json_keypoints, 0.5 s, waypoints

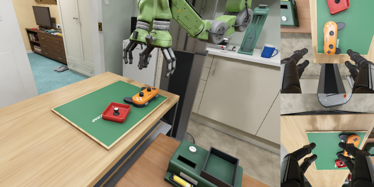R 342 -140 130, 27 -4 -96, 13 99 0, 60, tips 18 -38 146, 18 38 146, -18 38 146, -18 -38 147. L 406 -10 145, 1 -1 -100, -13 -99 1, 103, tips 18 60 146, 18 -60 147, -18 -60 147, -18 60 147. Base. Camera 970 197 346, -80 -38 -47, -46 89 6
{"right": {"points": [309.5, -135.5, 245.3, 337.3, -179.5, 130.0, 347.4, -100.1, 129.9], "thumb": [18.4, -37.8, 146.3], "index": [18.4, 38.3, 146.2], "middle": [-18.4, 37.7, 146.4], "ring": [-18.4, -37.5, 146.5]}, "left": {"points": [404.6, -9.2, 264.6, 397.9, -71.5, 145.1, 413.4, 51.0, 144.2], "thumb": [18.4, 59.8, 146.5], "index": [18.4, -59.7, 147.1], "middle": [-18.4, -59.9, 146.5], "ring": [-18.4, 59.5, 147.0]}, "base": [0.0, 0.0, 0.000]}

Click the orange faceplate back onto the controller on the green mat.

{"right": {"points": [309.2, -135.1, 245.4, 337.1, -179.3, 130.1, 347.3, -99.6, 130.1], "thumb": [18.4, -37.8, 146.0], "index": [18.4, 38.4, 146.1], "middle": [-18.4, 37.8, 146.3], "ring": [-18.4, -37.6, 145.9]}, "left": {"points": [388.4, 0.4, 283.3, 380.7, -61.4, 163.4, 396.3, 61.5, 163.1], "thumb": [18.4, 60.0, 146.5], "index": [18.4, -60.1, 147.0], "middle": [-18.4, -60.2, 146.4], "ring": [-18.4, 59.5, 146.8]}, "base": [0.1, -0.1, 0.000]}
